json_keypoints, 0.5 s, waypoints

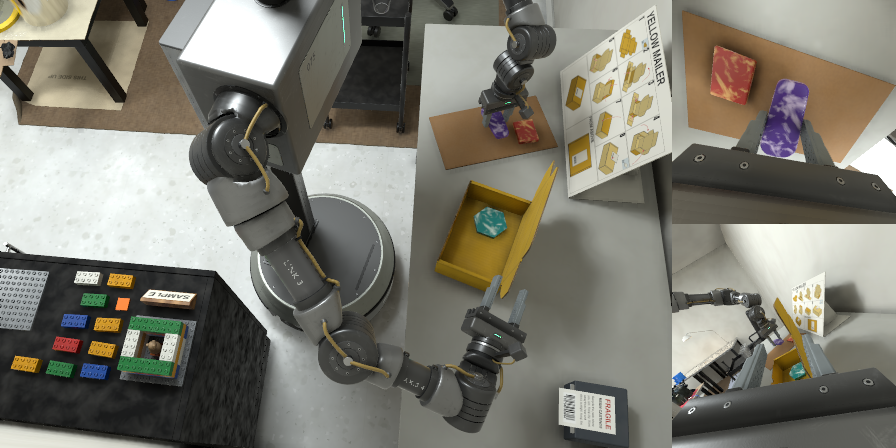R 582 -201 1051, 9 100 0, 94 -8 -32, 51. L 456 327 863, 0 0 -100, -81 -59 0, 47. Base. Camera 441 -595 2101, -21 36 -91, 93 36 -7
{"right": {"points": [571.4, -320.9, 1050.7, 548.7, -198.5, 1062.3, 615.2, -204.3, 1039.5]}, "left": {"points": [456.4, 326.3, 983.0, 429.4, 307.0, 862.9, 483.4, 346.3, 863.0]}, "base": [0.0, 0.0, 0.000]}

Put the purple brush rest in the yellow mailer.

{"right": {"points": [571.0, -321.1, 1050.9, 548.2, -198.7, 1062.4, 614.7, -204.5, 1039.6]}, "left": {"points": [474.3, 147.4, 1036.0, 448.3, 136.8, 915.9, 501.3, 158.4, 916.2]}}
